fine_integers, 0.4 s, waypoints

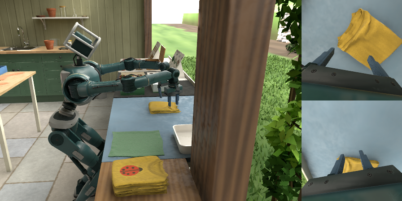R 633 -151 903, 4 11 -99, -93 -37 -8, 44. L 624 62 897, 12 -7 -99, -92 -39 -8, 103. Base. Camera 372 -1655 1454, 7 94 -33, 100 -8 -1
63264,-15138,90287,-25050,16952,401,4410,62442,6166,89682,-25986,17359,-2089,10287,0,0,0

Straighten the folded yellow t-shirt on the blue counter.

58499,-23522,91574,-28788,10803,261,4410,59847,3014,89184,-29343,10783,-1175,11000,12,2,0
